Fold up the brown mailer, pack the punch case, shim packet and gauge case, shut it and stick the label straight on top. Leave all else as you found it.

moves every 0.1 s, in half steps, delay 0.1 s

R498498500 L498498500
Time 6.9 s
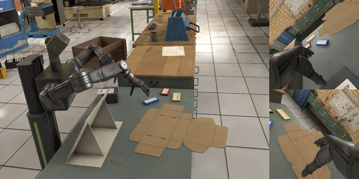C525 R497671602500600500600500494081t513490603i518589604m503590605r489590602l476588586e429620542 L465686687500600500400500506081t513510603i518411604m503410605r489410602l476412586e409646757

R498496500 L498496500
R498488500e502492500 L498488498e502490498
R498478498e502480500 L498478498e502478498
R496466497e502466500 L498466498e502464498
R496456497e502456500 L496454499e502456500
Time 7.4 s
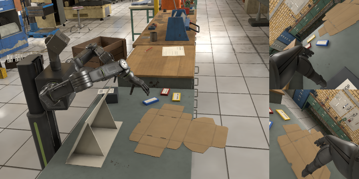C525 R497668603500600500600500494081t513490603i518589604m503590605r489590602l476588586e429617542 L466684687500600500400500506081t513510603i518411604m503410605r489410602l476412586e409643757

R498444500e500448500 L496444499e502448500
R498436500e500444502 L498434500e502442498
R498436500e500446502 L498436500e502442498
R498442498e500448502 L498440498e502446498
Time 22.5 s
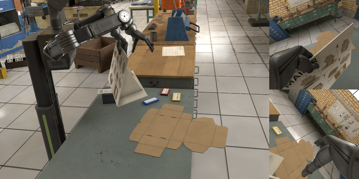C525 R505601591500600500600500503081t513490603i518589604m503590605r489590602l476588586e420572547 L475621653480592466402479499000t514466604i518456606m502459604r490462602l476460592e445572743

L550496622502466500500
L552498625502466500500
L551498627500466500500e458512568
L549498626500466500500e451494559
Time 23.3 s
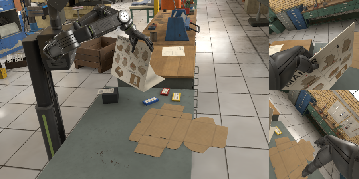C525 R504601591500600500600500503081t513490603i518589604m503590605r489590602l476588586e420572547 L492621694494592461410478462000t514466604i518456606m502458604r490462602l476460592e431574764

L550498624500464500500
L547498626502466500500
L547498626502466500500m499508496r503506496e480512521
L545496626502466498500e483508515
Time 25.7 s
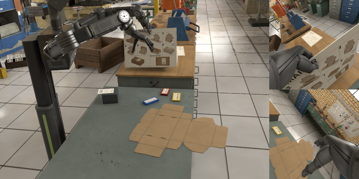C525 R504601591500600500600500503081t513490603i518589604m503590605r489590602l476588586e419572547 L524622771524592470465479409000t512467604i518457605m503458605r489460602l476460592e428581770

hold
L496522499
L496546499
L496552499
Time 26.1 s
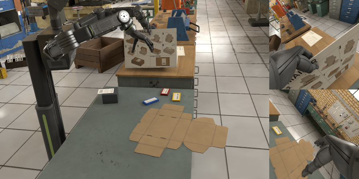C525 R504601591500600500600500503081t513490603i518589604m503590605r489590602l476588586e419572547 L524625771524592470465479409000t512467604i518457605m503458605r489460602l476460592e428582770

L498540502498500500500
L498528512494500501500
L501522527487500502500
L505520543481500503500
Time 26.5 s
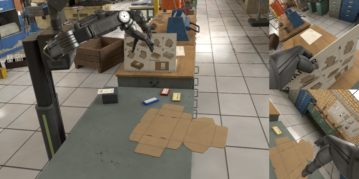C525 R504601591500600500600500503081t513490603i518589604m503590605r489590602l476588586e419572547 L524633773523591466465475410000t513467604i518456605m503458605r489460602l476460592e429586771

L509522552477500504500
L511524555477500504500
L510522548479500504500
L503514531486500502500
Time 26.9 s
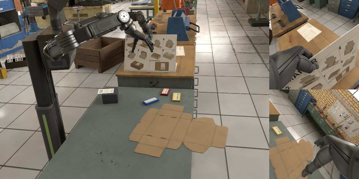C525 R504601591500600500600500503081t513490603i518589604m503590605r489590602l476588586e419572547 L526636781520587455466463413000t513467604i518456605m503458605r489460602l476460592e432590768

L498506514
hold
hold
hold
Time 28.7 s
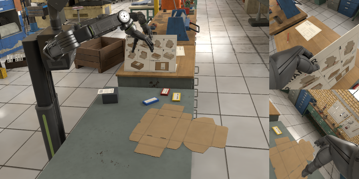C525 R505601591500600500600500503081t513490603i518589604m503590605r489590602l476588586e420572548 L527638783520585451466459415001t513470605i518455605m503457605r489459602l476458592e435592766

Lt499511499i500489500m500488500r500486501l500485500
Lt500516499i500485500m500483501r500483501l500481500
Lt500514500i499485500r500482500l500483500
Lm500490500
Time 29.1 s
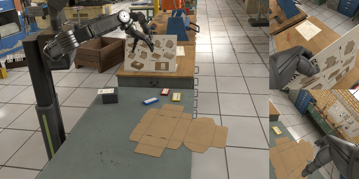C525 R505601591500600500600500503081t513490603i518589604m503590605r489590602l476588586e420572547 L527638783520585451466459415022t512479604i518444605m503445605r489446602l476444592e435592766

Lt500503501m500495500l501494500
Lr500498500
hold
L496496499
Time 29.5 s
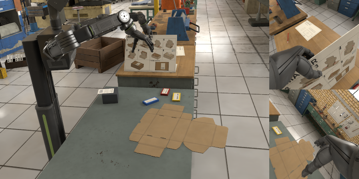C525 R505601591500600500600500503081t513490603i518589604m503590605r489590602l476588586e420572547 L527638783520585451466459415040t512487605i517434605m503435605r489434602l477432592e435592766

L492480509
L488462520
L482440533
L477426541
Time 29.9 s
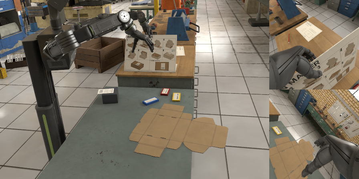C525 R505601591500600500600500503081t513490603i518589604m503590605r489590602l476588586e420572547 L526634786520585451466459415040t512487605i517434605m503435605r489434602l477432592e435591766

L477422541
L480432535
L486456522
hold
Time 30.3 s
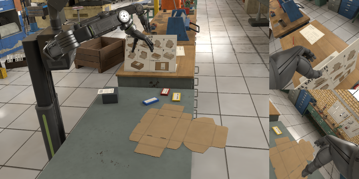C525 R504601591500600500600500503081t513490603i518589604m503590605r489590602l476588586e420572547 L523621793520585451466459415040t512487605i517434605m503435605r489434602l477432592e437587762

L494494499
hold
L494498499
hold
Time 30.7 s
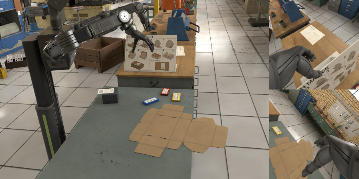C525 R505601591500600500600500503081t513490603i518589604m503590605r489590602l476588586e420572547 L523620794520585451466459415040t512487605i517434605m503435605r489434602l477432592e439586760

hold
hold
hold
hold
R496498499
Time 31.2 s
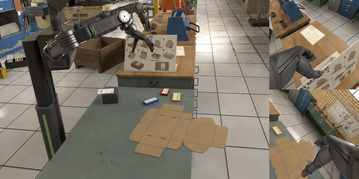C525 R505601591500600500600500503081t513490603i518589604m503590605r489590602l476588586e420572547 L523620794520585451466459415040t512487605i517434605m503435605r489434602l477432592e439586759

R494498497
hold
hold
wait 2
B502498496
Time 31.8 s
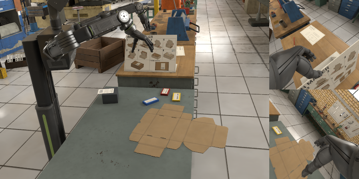C525 R504601590500600500600500503081t513490603i518589604m503590605r489590602l476588586e419572547 L523620794520585451466459415040t512487605i517434605m503435605r489434602l477432592e439586759

B506492485
B512483470
B518474456
B522467444
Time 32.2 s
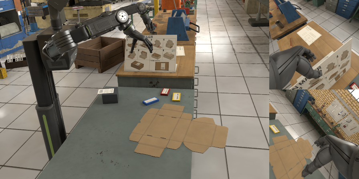C525 R503600582500600499600500498081t513490603i518589604m503590605r489590602l476588586e417572541 L531620785518584449462459417040t512487605i517434605m503435605r489434602l477432592e447586752

B525462435
B526460431
B526461432
B524464437
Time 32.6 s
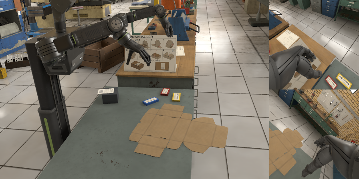C525 R497601538500600500598501479081t513490603i518589604m503590605r489590602l476588586e403572517 L563620732508585448447459426040t512487605i517434605m503435605r489434602l477432592e473586718

B521468445
B517475456
B512483470
B506492486
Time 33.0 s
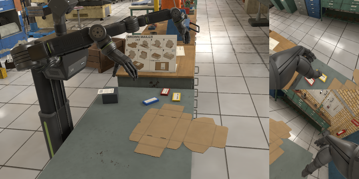C525 R483601503500600500593500463081t513490603i518589604m503590605r489590602l476588586e388572498 L581620683499585447435459435040t512487605i517434605m503435605r489434602l477432592e490586685

hold
hold
hold
hold
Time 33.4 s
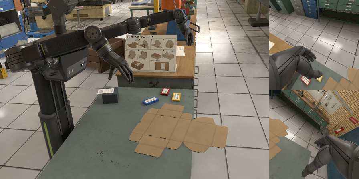C525 R481600500500600500592500461081t513490603i518589604m503590605r489590602l476588586e385572495 L583620677498585447434459437040t512487605i517434605m503435605r489434602l477432592e492586680

R499504492
hold
hold
hold
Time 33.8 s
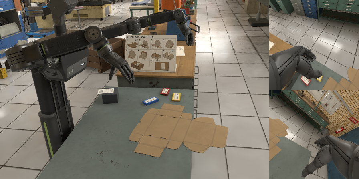C525 R481601499500600500592500461081t513490603i518589604m503590605r489590602l476588586e386572496 L583620676498585447434459437040t512487605i517434605m503435605r489434602l477432592e492586680

hold
R499502504502500500500
R506508511508502499500
R516518527521504497500
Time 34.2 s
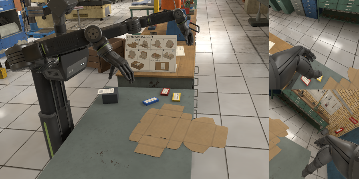C525 R481601500500600500592500461081t513490603i518589604m503590605r489590602l476588586e386572496 L583620677498585447434459437040t512487605i517434605m503435605r489434602l477432592e492586680

R524528549536508494500
R533540569552512495500e531528495
R542546588568516495500e539538495
R547550604584522498500e546550494
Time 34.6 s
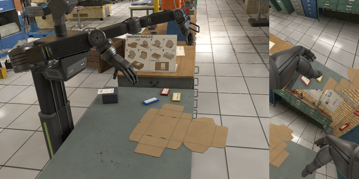C525 R485606507502598519590506458081t513490603i518589604m503590605r489590602l476588586e389574495 L583620676498585447434459437040t512487605i517434605m503435605r489434602l477432592e492586680

R551550618597530503500e549554496
R551548627614538512500e549570496
R553540629630546521500e549584498
R553528625647554531500e550594503
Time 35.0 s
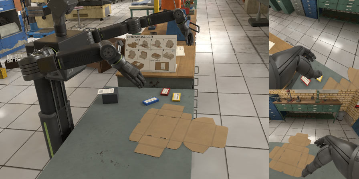C525 R495614529508574567582533454081t513490603i518589604m503590605r489590602l476588586e397583494 L583620676498585447434459437040t512487605i517434605m503435605r489434602l477432592e492586680

R556514609661560544500e543608507
R561504584677564557500e536620512 Le501502494
R568506542689570569500e526628517
R571522498697572581500
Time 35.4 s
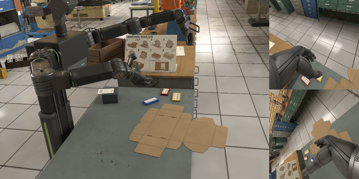C525 R506615550531495595555582486081t513490603i518589604m503590605r489590602l476588586e405600495 L583620676498585447434459437040t512487605i517434605m503435605r489434602l477432592e493586679

R566554457695572591500
R557594429688570596500
R538636419676568597500
R514672429665564600500
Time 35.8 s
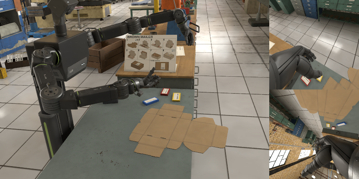C525 R521620544580446525523568570081t513490603i518589604m503590605r489590602l476588586e406623500 L583620677498585447434459437040t512487605i517434605m503435605r489434602l477432592e493586679

R488696449653558602500
R464708475643550602500e469580537
R440706506633542600500e467574539
R421692533621534596500e463568540
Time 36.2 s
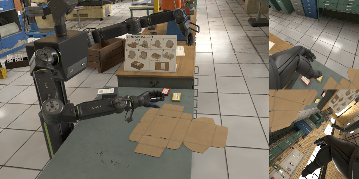C525 R522654532593511466534499594081t513490603i518589604m503590605r489590602l476588586e401640506 L583620676498585447434459437040t512487605i517434605m503435605r489434602l477432592e493586679

R409666555611526588500e463558536
R408638565598520578500e466550533
R411606568586516568500e469542529
R422578564571512557500e473532526
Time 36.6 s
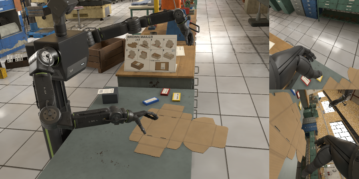C525 R506688540563576484561465571081t513490603i518589604m503590605r489590602l476588586e394651512 L583620676498585447434459437040t512487605i517434605m503435605r489434602l477432592e492586680

R434554555559508547500e480524521
R450536544543504536500e485518516
R467520529528502523500
R482508513
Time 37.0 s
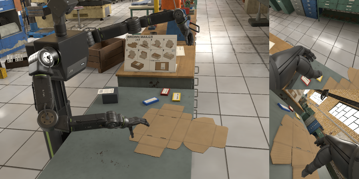C525 R493700551536592514576462552081t513490603i518589604m503590605r489590602l476588586e389656516 L583620676498585447434459437040t512487605i517434605m503435605r489434602l477432592e492586680

R491502505
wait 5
R498498498
hold
hold
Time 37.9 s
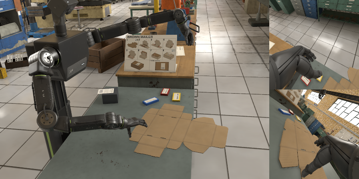C525 R491701553532593520578463550081t513490603i518589604m503590605r489590602l476588586e389657517 L583620676498585447434459437040t512487605i517434605m503435605r489434602l477432592e493586679

hold
L492500497
L492512488500508500500
L490538474502520502500
L486572453501538506500
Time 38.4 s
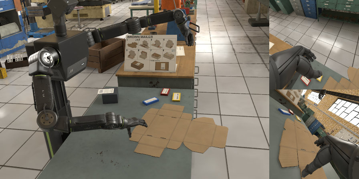C525 R491701553532593520578463550081t513490603i518589604m503590605r489590602l476588586e389657517 L582621675496585447432459439040t512487605i517434605m503435605r489434602l477432592e492586681

L476608429499558506500
R498500498 L463640410497574506500
L446662399493588503500
L427674394488600498500e496606510
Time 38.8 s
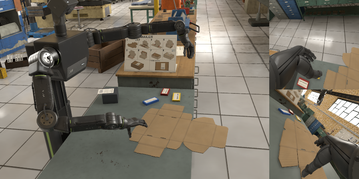C525 R491701553532593520578463550081t513490603i518589604m503590605r489590602l476588586e389657517 L577645660471584454414456473040t512487605i517434605m503435605r489434602l477432592e493598681

L409678393481606493500e486616512
L394672398474608483500e472626522
L383660411468606472500e462626530
L378642428464600461500e448624540
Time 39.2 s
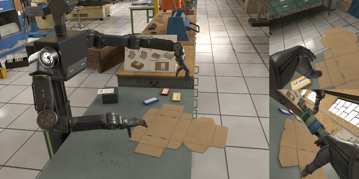C525 R491701553532593520578463550081t513490603i518589604m503590605r489590602l476588586e389656517 L562673644453582468413461529040t512487605i517434605m503435605r489434602l477432592e491614684

L382620445461592453500e438612544
L388596464461580445500e431602547
L402574481464568439500e424588550
L415554498468556436500e420576549
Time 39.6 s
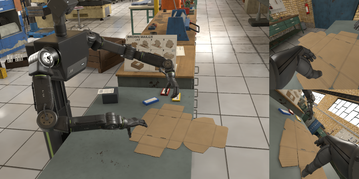C525 R491701553532593520578463550081t513490603i518589604m503590605r489590602l476588586e389657517 L542694635462589473437496577040t512487605i517434605m503435605r489434602l477432592e481634692

L429536510474546437500e423562548
L442524516480536440500e428548542
L454512520485528445500e436534540
L466506522490520452500e446524533
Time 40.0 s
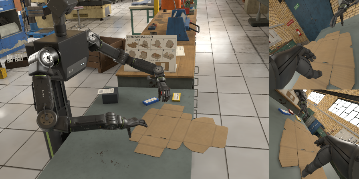C525 R491701553532593520578463550081t513490603i518589604m503590605r489590602l476588586e389657517 L531701636489594467465528589040t512487605i517434605m503435605r489434602l477432592e467645701

L474500520494514462500
L483498513496510475500
L491498507498506486500
hold
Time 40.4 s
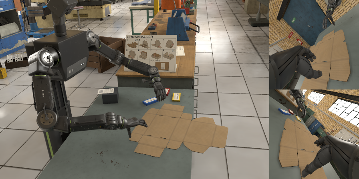C525 R491701553532593520578463550081t513490603i518589604m503590605r489590602l476588586e389657517 L528701639507593464480537591040t512487605i517434605m503435605r489434602l477432592e459648707

hold
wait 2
Lt500503500i500496501m500505498r500502500
Lt500510500i498488501m501515489r500513495l501507499
Lt500518500i496483500m501525474r501527480l503523491
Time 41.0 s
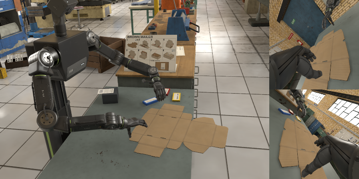C525 R491701553532593520578463550081t513490603i518589604m503590605r489590602l476588586e389657517 L528701640508593463481537591041t512488605i517432606m503438604r489435602l477432592e458649707

Lt500520499i496482498m501521466r502528464l505534474
Lt500514498m501513473r503518464l504526464
Ll502511470
Li499498499m501502494r500501491l500500484
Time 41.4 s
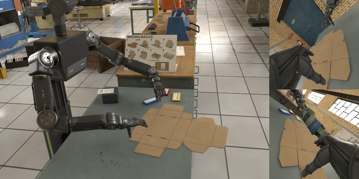C525 R491701553532593520578463550081t513490603i518589604m503590605r489590602l476588586e389657517 L528701640508593463481537591058t512508604i513413605m504462571r492465568l482466568e458649707

Lm500500495r500501495l501499494
Lr500500496l501500497
Ri499500500m500493500r500498500
Ri497500500m500474495r500479500l501491504
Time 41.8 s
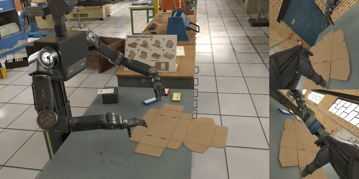C525 R491701553532593520578463550081t513490603i518589604m503590605r489590602l476588586e389657517 L528701640508593463481537591059t512510603i513413605m505463563r492467557l482467551e458649707

Ri496500500m501455478r501453487l503466504
Ri496500500m502457461r502450465l506448486
Rm501474464r502468457l505457465
Rm501492482r501488469l503479464
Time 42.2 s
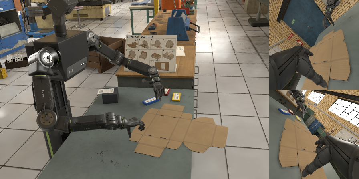C525 R491701553532593520578463550065t513490603i514589604m504545584r490545589l479554589e389657517 L528701640508593463481537591059t512510603i513414605m505463563r492467556l482467551e458649707

Rm500498494r501498488l500496478
Rm500500497l500500491
R498500502t500503501i500497501r500500496 L498500502t500497501i500504501
R499508506t500508501i500492499 L497508504t500492501i500509496
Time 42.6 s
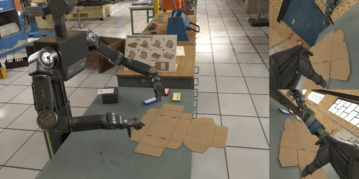C525 R491701553532593520578463550060t513490603i513588604m505537564r492533559l482532552e389657517 L528701640508593463481537591059t512510603i513414605m505463563r492467556l482467551e458649707

R500518510t500511497i500488493 L497518504t500490497i500511491
R502528513500502500500t500511493i500488489 L496528499t500488492i500509489
R502534511t500511487i500490487 L495534495500498500500t500489488i500508489
R501536508t500510489i500497494 L495536493t501490489i500503494
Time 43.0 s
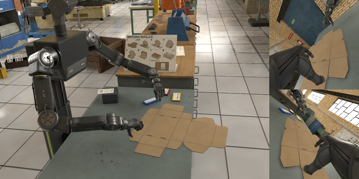C525 R492704554532593520579463549042t513501602i513574599m505537563r492533555l482532550e389658518 L528704640508593463481537591041t512499602i513427598m505463563r492467556l482467551e458650706

R501536506t499504494i500497497 L495536491t500495493i500503496
R501536506t500503498i500501500 L495536493500500500500t500498499i500499500
R501536506t500503501i501494498m500500499r500501499l500501499 L495536493t500495500i501506498m500500499r500500498l500500498
R499534506t500500499i500499499r500501500 L495534495t500499499i500501500m501500500r500500499l500500499
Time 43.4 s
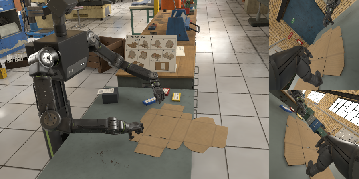C525 R492712556532593520579463549031t513510592i513569592m505537563r492533555l482532550e391660522 L527712639508593463480538590030t513490592i513431592m505463563r492467556l482467550e458654701

R499532506t500504499i500496498 L495532495t500496499i501505499m500500499
R499530504t500500498i500502500r500500501 L495528495t500502499i500498501m500500501l500500501
R499528504t500500499m500500501 L497526495
R498524502 L498522498
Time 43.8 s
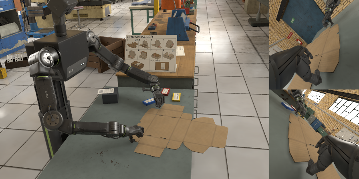C525 R493717557532593520579463549026t513512591i513566590m505537562r492534555l482533550e392662524 L527717638508593463480538590025t513487591i513435591m505463562r492467555l482467550e458656698

R498520502 L498518498t500501500
L496512499
hold
Lm500500499
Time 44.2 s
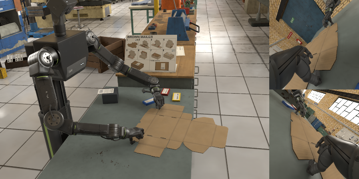C525 R492719557532593519579463549027t512512590i513568591m505537563r492534556l482533550e393662526 L526719638508593463480538591028t512488590i513433592m505463563r492467555l482467550e458657696

Rt501498501
hold
R502508502t501497501 L499510496t501502500
R503504507 L499506494
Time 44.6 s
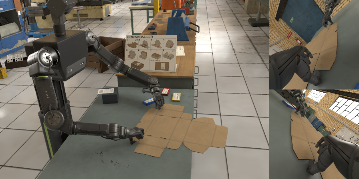C525 R493720557531593519579464549027t513512590i513568591m505537563r492534556l482533550e393662526 L526719638508593464480537591027t512488590i513433592m505463562r492467555l482467550e458657696

R506502511 L498502489t502503500
R506500513 L498500489
R502502513t501498500 L494500489
R491502507t501499500 L484502487
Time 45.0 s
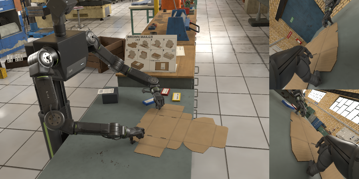C525 R493719558531593519579464549030t512510591i513568591m505537563r492534556l482533550e394662526 L527719637508593464480537591029t512490591i513433592m505463562r492467555l482467550e458657696

R476502498 L469502482t502500500
R453502488t504500500 L448502475t504499500
R434502481t505501499 L430502470
R423502477 L419502466t506498500
